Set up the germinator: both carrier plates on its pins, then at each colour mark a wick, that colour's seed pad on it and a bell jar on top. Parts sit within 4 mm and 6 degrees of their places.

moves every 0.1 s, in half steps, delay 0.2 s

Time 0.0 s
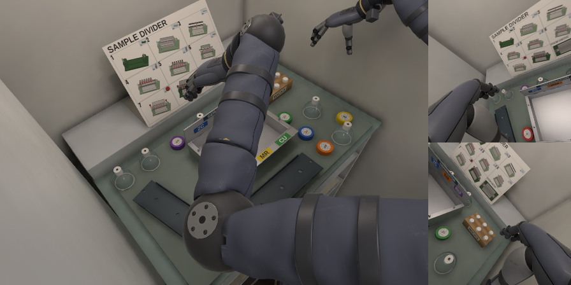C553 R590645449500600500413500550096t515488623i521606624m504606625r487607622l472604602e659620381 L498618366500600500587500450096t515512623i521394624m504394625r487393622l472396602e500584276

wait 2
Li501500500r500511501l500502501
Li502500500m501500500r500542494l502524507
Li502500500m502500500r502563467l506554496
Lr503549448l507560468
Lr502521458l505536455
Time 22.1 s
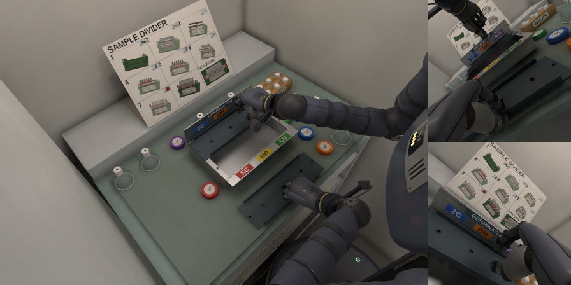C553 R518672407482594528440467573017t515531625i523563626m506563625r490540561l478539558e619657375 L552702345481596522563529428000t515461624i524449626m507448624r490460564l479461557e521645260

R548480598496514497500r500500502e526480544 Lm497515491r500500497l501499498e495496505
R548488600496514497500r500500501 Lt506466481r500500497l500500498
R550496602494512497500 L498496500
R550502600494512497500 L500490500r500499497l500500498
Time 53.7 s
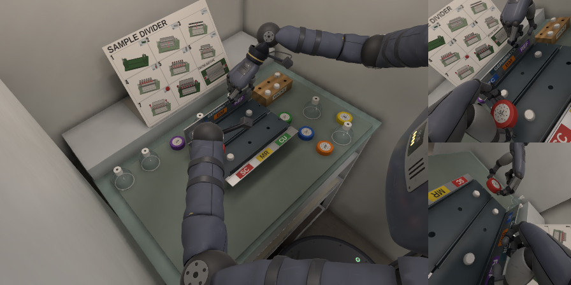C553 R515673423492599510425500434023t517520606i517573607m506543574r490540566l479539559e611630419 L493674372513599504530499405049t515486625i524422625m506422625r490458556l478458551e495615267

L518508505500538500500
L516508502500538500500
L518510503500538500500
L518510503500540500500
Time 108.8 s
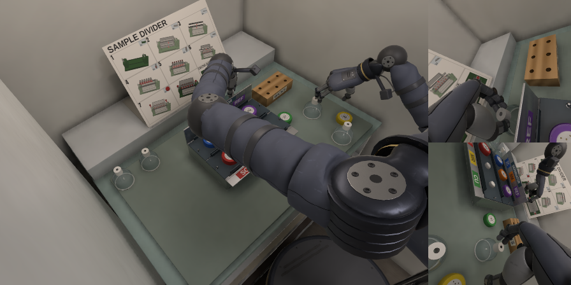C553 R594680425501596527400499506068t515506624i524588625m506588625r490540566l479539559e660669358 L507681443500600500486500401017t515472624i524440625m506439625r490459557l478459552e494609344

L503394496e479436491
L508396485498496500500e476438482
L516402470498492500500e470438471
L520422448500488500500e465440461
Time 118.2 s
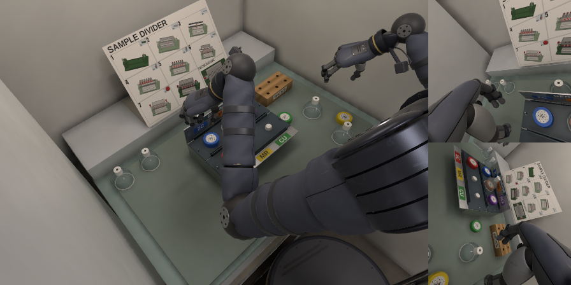C553 R594656425501596527400499506068t515506624i524588625m506588625r490540566l479539559e659648359 L485649378500600500599500486036t515479624i524428625m506428625r490460566l479461559e509639303

hold
hold
R500498500
hold
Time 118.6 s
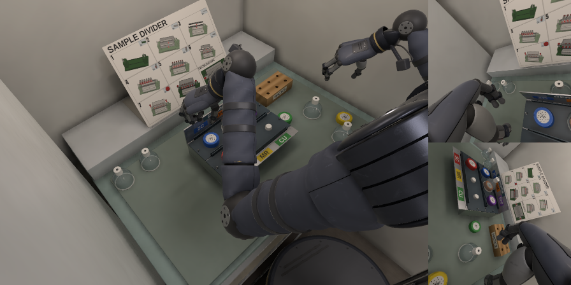C553 R594654425501596527400499507068t515506624i524588625m506588625r490540566l479539559e659644358 L485648378500600500599500486036t515479624i524428625m506428625r490460566l479461559e510636302

R504506499500502500500 L492502499
R508518499498506500500 L477510495
R514536498496512499500 L453522489
R523554497496516501500 L427532485
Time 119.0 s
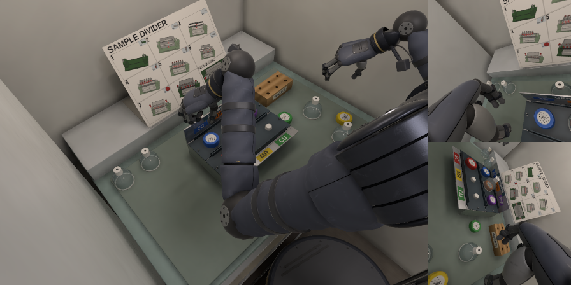C553 R595655425502596527400499508068t515506624i524588625m506588625r490540566l479539559e659644357 L484648378500600500599500486036t515479624i524428625m506428625r490460566l479461559e509636302

R529570496494520501500 L412540481
R533580497492524501500e528500458 L404544478
R535586497492528501500e528498460 L402546480
R537588497492528503500e515500456 L402544480
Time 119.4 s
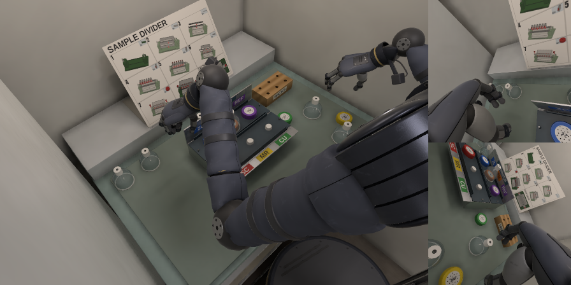C553 R600668424504597522402500521068t515506624i524588625m506588625r490540566l479539559e662645350 L468656374501600500599499486036t515479624i524428625m506428625r490460566l479461559e506635296

R535582497493524503500e513500464 L402544480
R531576496494522501500e524496477 L400546479502502502500
R525562498496518501500e516496484 L400546479
R518544499498514502500 L400546479
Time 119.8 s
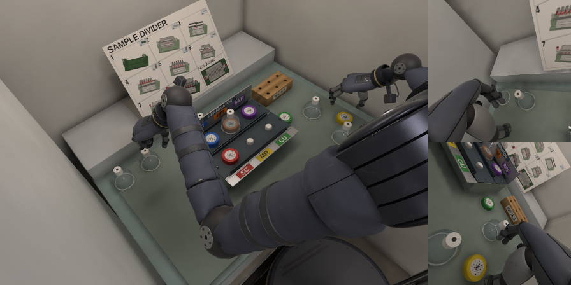C553 R608689423507599514409500541068t515506624i524588625m506588625r490540566l479539559e668644341 L443667369500600500599500485036t515479624i524428625m506428625r490460566l479461559e499631291

R512526498498508502500 L402544480
L408542483
L421534485
L443524490
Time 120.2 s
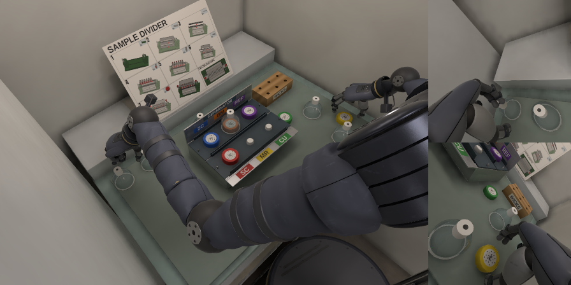C553 R611695422506599512412500547068t515506624i524588625m506588625r490540566l479539559e668644338 L425676366500600500599500485036t515479624i524428625m506428625r490460566l479461559e494627293

L467514493
L488506498
hold
R500500500
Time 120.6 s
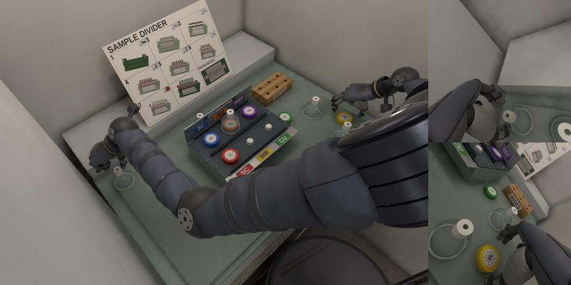C553 R611695422506599512412500547068t515506624i524588625m506588625r490540566l479539559e668644338 L414681363500600500599500485036t515479624i524428625m506428625r490460566l479461559e491623298

hold
R498508500t500505500i500495500m500495500 L500500500
R498522500
R498530500t500505500i500495500m500495500
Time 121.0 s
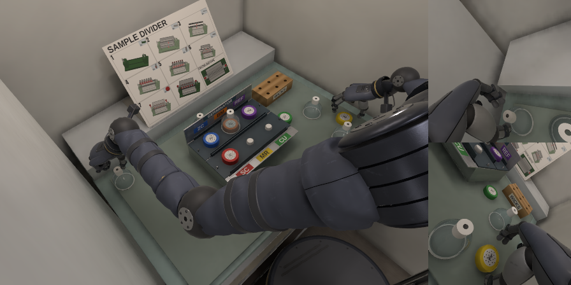C553 R611696422506599512412500547066t515507624i524587625m506587625r490540566l479539559e668644338 L414681363500600500599500485036t515479624i524428625m506428625r490460566l479461559e491623298

R500528500500502500500t500504500i500495500m500495500
R500522498t500504500i500495500m500495500
R500514500t500504500i500495500m500495500
R500508500t500499500i500495500m500499500
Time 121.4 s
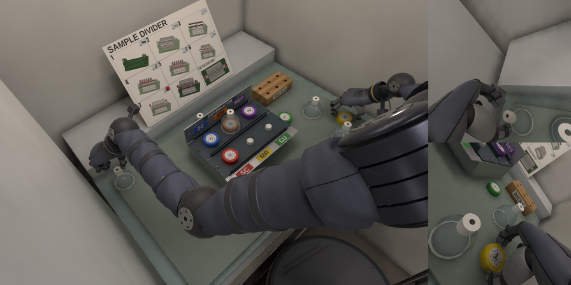C553 R611702423506599512412500548053t515512624i524580625m506580626r490540566l479539559e667644338 L414681363500600500599500485036t515479624i524428625m506428625r490460566l479461559e491623298

Rt500503500i500499500m500498500
Rt500509499i500498500m500497499r500501498l500501498
Rt501513499i500497500m500495499r500500497l501500497
R500500500i499496500r500500497l501501497
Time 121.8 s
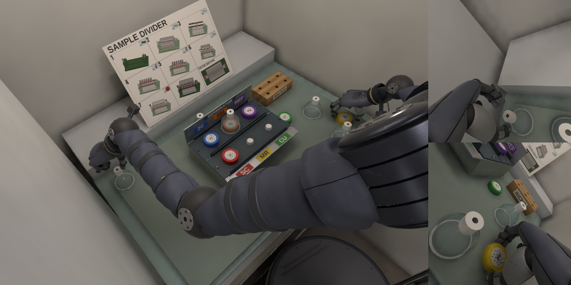C553 R610703423507599512412500548052t515512624i524579625m506579626r490540566l479539559e667644339 L414681363500600500599500485036t515479624i524428625m506428625r490460566l479461559e491623298

R500494500t501513499i499494500m500493499r500500497l501501498
R498486500i499494499r500500497l501500498
R498476500t500512499r500500497l500500498
R490458497500496500500r500500497l500500498
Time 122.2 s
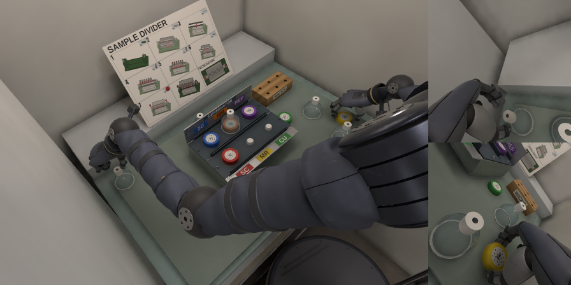C553 R611702422507599512412500548050t515514624i524579626m506579625r490540562l479540556e667644338 L414681363500600500599500485036t515479624i524428625m506428625r490460566l479461559e491623298

R477434491500490500500
R456422482500484500500r500501497l500501498e490502511
R435428474500478500500
R418440468500474500500
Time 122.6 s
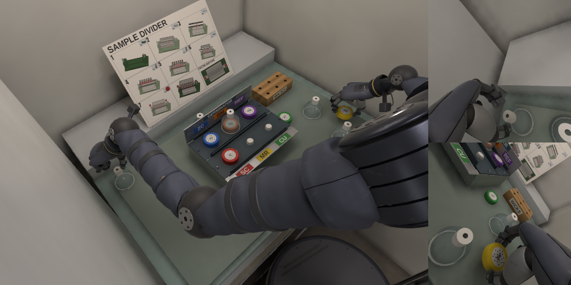C553 R607691421506599513410500543050t515513625i523578625m506579625r490540559l479540553e668644339 L414681363500600500599500485036t515479624i524428625m506428625r490460566l479461559e491623298

R410450465500470500500r500501499l500501499e480502544
R406460464500468500500e482498554
R406470462498468500500
R404476462498468500500r499501499
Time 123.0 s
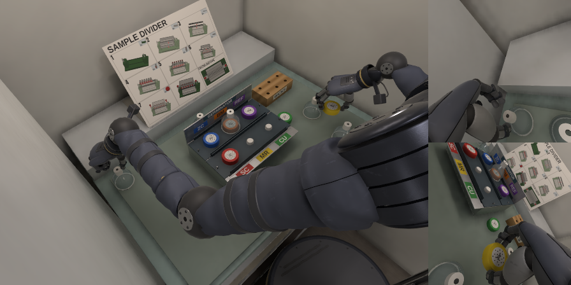C553 R589678414504599514403500524050t515513625i523578625m506579625r490542557l478542551e663645345 L414681363500600500599500485036t515479624i524428625m506428625r490460566l479461559e491623298

R401480459500466502500e457496556
R399484459500466502500e459492561
R401490461500466502500e458484569
R401494461500466502500e453478576
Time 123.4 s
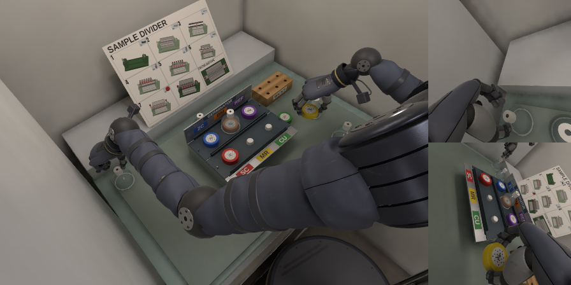C553 R565673404500599514400501496050t515513625i523578625m506579625r490542556l478542551e653644360 L414681363500600500599500485036t515479624i524428625m506428625r490460566l479461559e491623298

R403500462500466500500e447472573
R401504459498466502500e437466572
R401508461498466502500e427464556
R404516464500468502500e417472528
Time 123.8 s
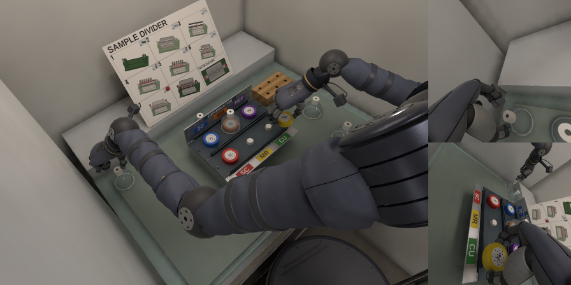C553 R545673397497599514404501474050t515513625i523578625m506579625r490542556l478542551e644640372 L414681364500600500599500485036t515479624i524428625m506428625r490460566l479461559e491623298

R410522465500470502500
R430528470500476502500
R454530481500486502500
R477524491500494502500
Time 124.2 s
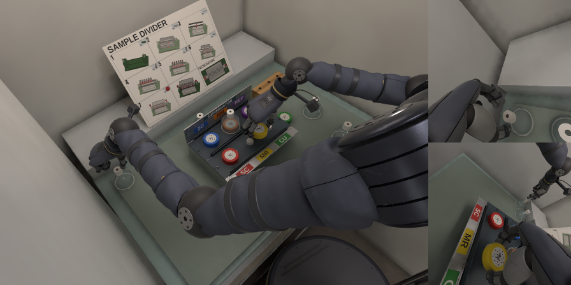C553 R524678388494599512413501450050t515513625i523578625m506579625r490542556l478542551e623633379 L414681363500600500599500485036t515479624i524428625m506428625r490460566l479461559e491623298

hold
hold
R502500500500500500500
hold
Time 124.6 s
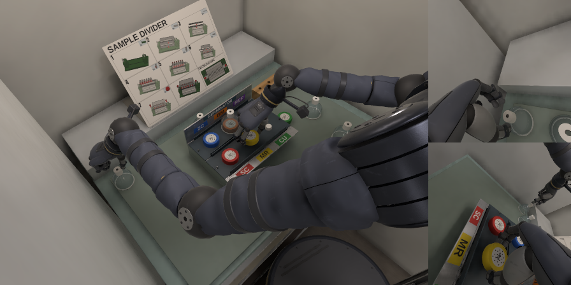C553 R521681387493599512415500448050t515513625i523578625m506579625r490542556l478542551e620632378 L414681363500600500599500485036t515479624i524428625m506428625r490460566l479461559e491623298

hold
R500506500502500500500
R500514500504500501500
R500520500
R500520500
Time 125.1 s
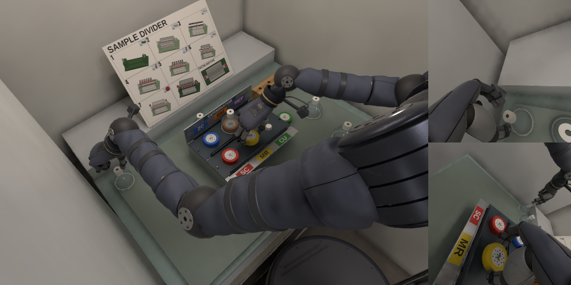C553 R521681387493599513415500448050t515513625i523578625m506579625r490542556l478542551e620632378 L414681363500600500599500485036t515479624i524428625m506428625r490460566l479461559e491623298

R500516500
R500510500
R500504500
hold
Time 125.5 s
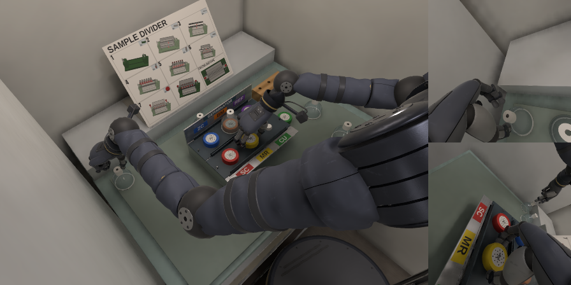C553 R521685387493599514415501448050t515513625i523578625m506579625r490542556l478542551e619633377 L414681363500600500599500485036t515479624i524428625m506428625r490460566l479461559e491623298

hold
R500500500t500506500i500497500m500497500 L500516500t500495500i500505500m500504500
Rt501500500i500500501m500499500 L498532502
Rt500499500i500502500m500502500 L500536502t500495500i500505500m500504500
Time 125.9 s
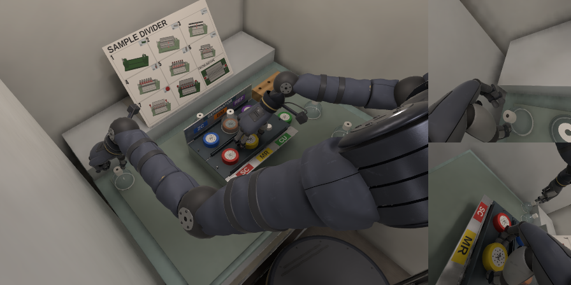C553 R521686387492599514415501448050t515513625i524578625m506579626r490542556l478542551e619633377 L414682363500600500599500485034t515478624i524429625m506428625r490460566l479461559e491623299

R500496500t500498500i500503500m500503500 L500530502t500496500i500505500m500504500
R502482500t500497500i500504500m500504500 L502522500t500496500i500505500m500504500
R504466503500502500500t500493500i500508500m500508500r500499502l500499501 L500512500t500496500i500505500m500504500
R514452516500510500500t500494500r501497503l500500503 L500504498t500495500i500505500m500504500
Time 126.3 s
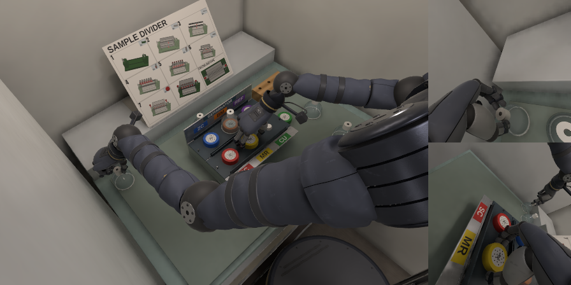C553 R521685387493599514415501448055t515511625i524581626m506581626r490542556l478542551e619633377 L414688364500600500599500485023t515473624i524435625m506433625r490460566l479461559e492623301

R528446530500520500500t500497500r500499506l500499503 Lt500501500i500505500m500504500
R542454545498530500500r500499504l501498506 Lt500498499i499501499m501500500
R551468554498536500500 Lt501492498i499503499m500502499r500500499l500500499
R554478558500536500500r500500502l500500503 Lt502485496i499504498m500503498r500500497l500500497
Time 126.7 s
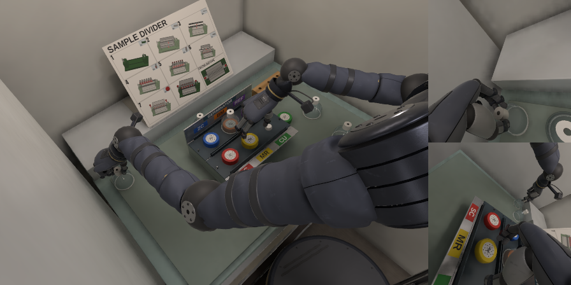C553 R526674393494599514408501460068t515505625i524588626m506588626r490540561l478540555e626633380 L414689364500600500599500485019t515473625i524440626m506437625r490460566l479461559e492623302

R554488558500536500500r500500502l500500502e551502513 Lt502483496i499507498m499506498l501500497
R552496558500538500500r500500502e552496520 L500494500t501485496r500500497
R552504556498538500500r500500502 L500490500i498508497m500507497r500500497l501499498
R552514556498538500500r500500502 L500480500t501487496m500507497l501499498
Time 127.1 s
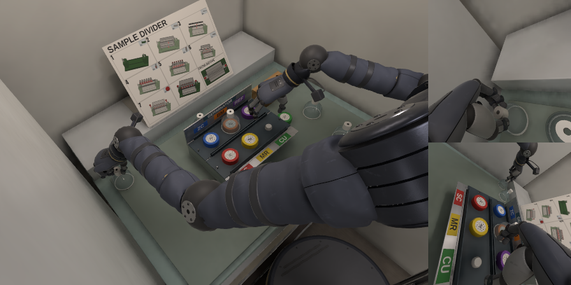C553 R537671404498599515401500484068t515505625i524588626m506589626r490540563l478540559e635634381 L414689364500600500599500485016t515469624i524439626m506436625r490460564l479461557e492623302

R552524556500538500500 L502470500r500500497l500500498
R552540556500536500500 L509444505i499508498l500500498
R551558554500534500500 L521424511r500499497l500500498e490496474
R542574545500528500500 L538414520500502500500
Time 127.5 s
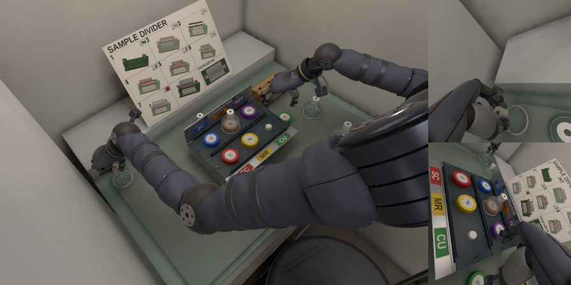C553 R548675417502599514401500512068t515505625i524588626m506589626r490540565l478539559e644635381 L414684364500600500599500485016t515469624i524439625m506437625r490460560l479460554e492623300

R528582530502520500500 L555420528r500499498l500499498
R514568516502512500500 L566428536498504498500
R505548505 L573436539r500499498
R502524502 L581442542500504500500
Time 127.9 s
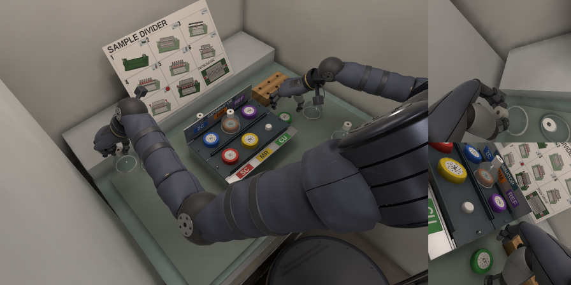C553 R556691425504599513405500531068t515505625i524588626m506589626r490540566l478539559e648638377 L423666369499600500599501484016t515469624i524439626m506437625r490459558l478459552e491623295

L584448545500504500500
R500500498 L586454545500504498500r500498499l500499500
L586460547500504498500
L588464547500504500500
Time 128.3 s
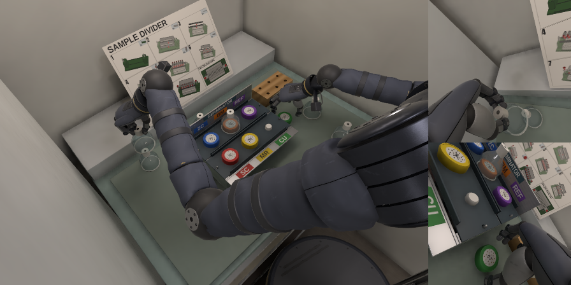C553 R557695426504599513405500532068t515505625i524588626m506589626r490540566l478539559e647638376 L441654377499600500598501481016t515469624i524439626m506437625r490458556l478459551e494625298

L590468547500504500500
L590472549498506500500e522502544
L590476549e522500546
L592480548500504498500
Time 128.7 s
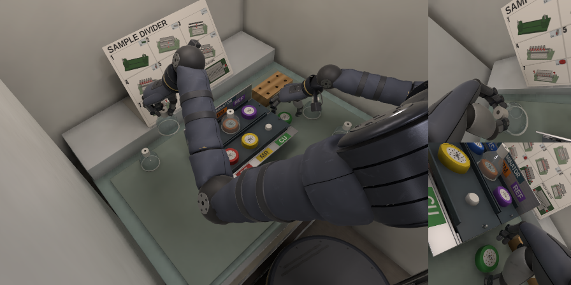C553 R556695425504599513405500532068t515505625i524588626m506589626r490540566l478539559e647638376 L460647388500600500597501478016t515469624i524439626m506437625r490457556l478458551e499627306

L594484548500506498500
L594490550
L594494550500504500500
L594500548500504500500
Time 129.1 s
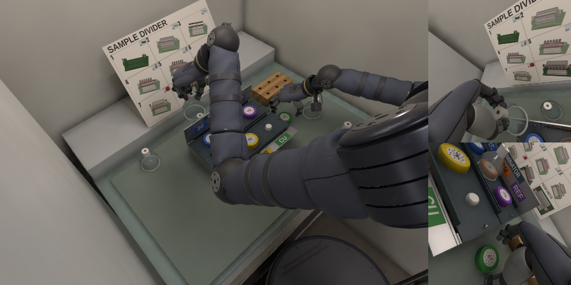C553 R556695425504599513405500532068t515505625i524588626m506589626r490540566l478539559e647638376 L483642400500600500597500474016t515469624i524439626m506437625r490457556l478458551e508628319

L592506548500504500500
L592516548500506500500e545496539
L590526547e545496535
L582542544500504498500
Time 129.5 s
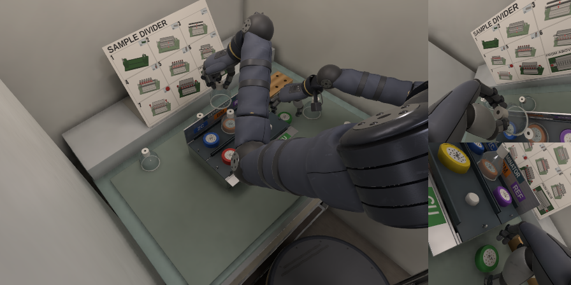C553 R557695425504599513405500532068t515505625i524588626m506589626r490540566l478539559e647638376 L500643409500600500596500472016t515469624i524439626m506437625r490457556l478458551e516628327

L575554539500504498500e539498522
L560568531e521498511
L539574522502502500500e507500505
L521566509e496500499
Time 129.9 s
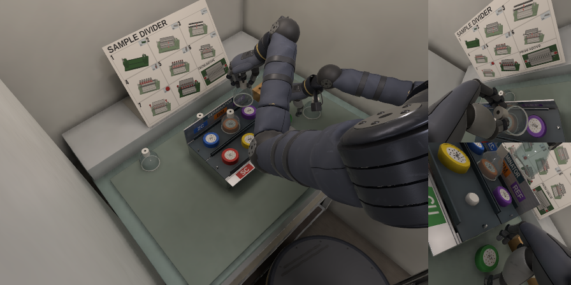C553 R557695426504599513405500532068t515505625i524588626m506589626r490540566l478539559e647638376 L518653418500600500595500469016t515469624i524439626m506437625r490457556l478458551e525627333

L508546503
L500522500
hold
hold
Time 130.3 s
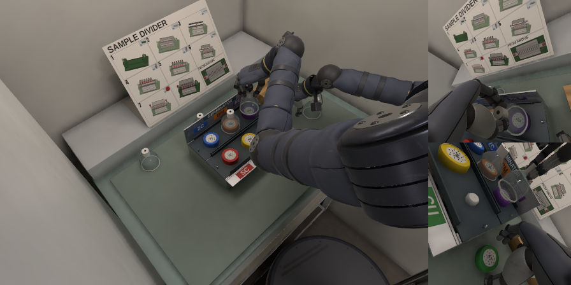C553 R556695425504599513405500532068t515505625i524588626m506589626r490540566l478539559e647638376 L522666420500600500595500468016t515469624i524439626m506437625r490457556l478458551e526627334

hold
hold
hold
L498500498
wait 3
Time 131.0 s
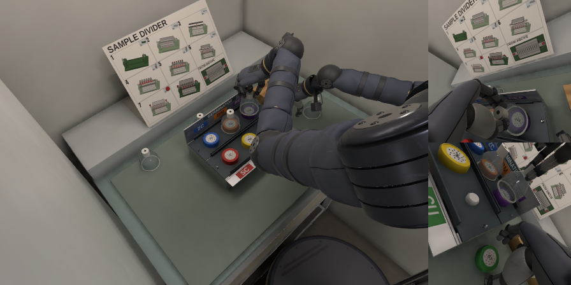C553 R557695425504599513405500532068t515505625i524588626m506589626r490540566l478539559e647638376 L522666420500600500595500468016t515469624i524439626m506437625r490457556l478458551e526627333

L500506502502500500500
L499516504504500501500
L500524502504500501500
L502526502
L502524500
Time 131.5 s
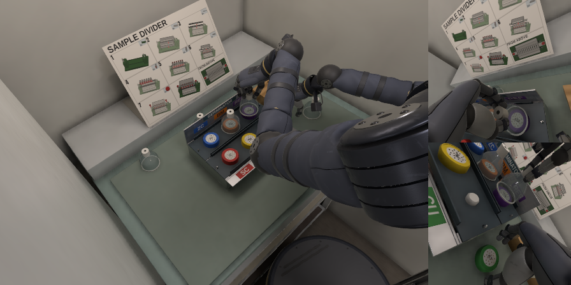C553 R557695425504599513405500532068t515505625i524588626m506589626r490540566l478539559e647638376 L522667420500600502595501468016t515469624i524439626m506437625r490457556l478458551e526628333

L500518500
L500510498
Lt500487496
hold
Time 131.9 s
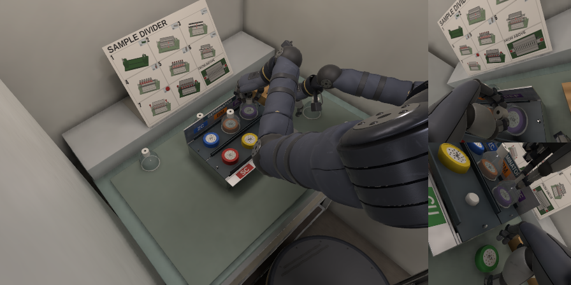C553 R557695425504599513405500532068t515505625i524588626m506589626r490540566l478539559e647638376 L522673421500600503595501468016t515469624i524439626m506437625r490457556l478458551e527629332

hold
R498514500t500503500i500496500m500496500 Lt500490497i499506498m500505498
R498528500t500504500m500495500 L500500500t500497499i500502499m500502499
R498532500i500496500m500495500 Lt500501500i500499500m500499500
